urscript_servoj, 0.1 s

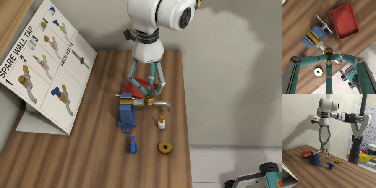R joints 102 26 -88 87 95 -96 -135, 666 -79 140, 0 0 -100, -96 -29 0, 7, tips 0 -10 199, 8 5 199, -9 5 199. Torso joints 286. Base. Camera 634 507 777, 6 -67 -74, -100 -5 -4
servoj([1.7737, 0.4452, -1.5298, 1.5133, 1.6600, -1.6684, -2.3611])
rq_move(245)
set_thumb([0.000, -0.010, 0.199])
set_index([0.008, 0.005, 0.199])
set_middle([-0.009, 0.005, 0.199])
set_torso([0.286])
set_base([0.000, 0.000, 0.0000])

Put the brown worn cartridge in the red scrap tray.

servoj([1.8053, 0.4396, -1.5100, 1.4965, 1.6851, -1.7040, -2.3674])
rq_move(255)
set_thumb([0.000, -0.001, 0.196])
set_index([-0.004, -0.003, 0.194])
set_middle([0.003, -0.002, 0.194])
set_base([0.000, 0.000, 0.0001])
